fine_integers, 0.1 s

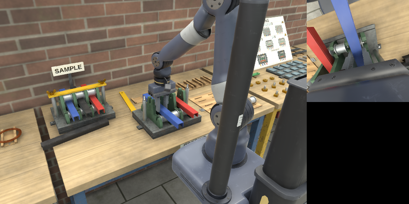R 369 84 102, -1 0 -100, 0 100 0, 28. Base. Camera -374 558 633, 75 -44 -50, -50 -86 0
36888,8417,10169,-3,-31268,-32,2791,0,0,0

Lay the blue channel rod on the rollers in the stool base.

36850,8420,9629,-5,-31274,-30,33,-3,-13,1
